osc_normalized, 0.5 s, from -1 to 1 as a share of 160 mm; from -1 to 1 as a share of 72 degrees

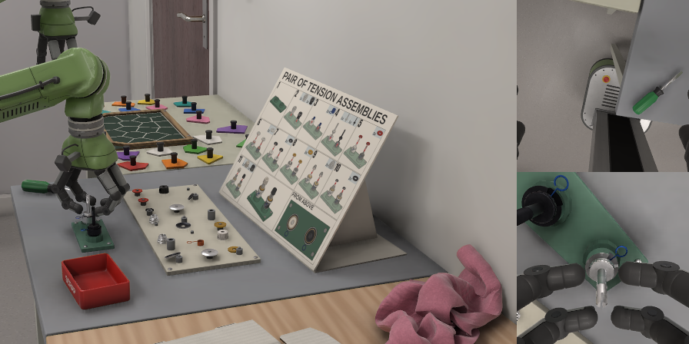R 394 -121 31, 4 6 -100, -81 59 0, 22, tips 18 -19 130, 18 19 131, -18 13 130, -18 -12 130. L 369 198 201, -1 0 -100, 20 -98 0, 126, tips 18 74 147, 18 -74 147, -18 -74 147, -18 74 147. Base. Camera 261 -1535 587, 28 90 -32, 96 -29 2

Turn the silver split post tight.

[-0.105, 0.003, -0.004, -0.001, 0.001, 0.784, 0.70, 0.000, 0.007, 0.000, 0.000, -0.007, 0.000, 0.000, 0.000, 0.000, 0.000, 0.000, 0.000, 0.000, 0.000, 0.000, 0.000, 0.000, 0.000, -1.00, 0.000, 0.000, 0.000, 0.000, 0.000, 0.000, 0.000, 0.000, 0.000, 0.000, 0.000, 0.000, 0.000, 0.000, 0.000]
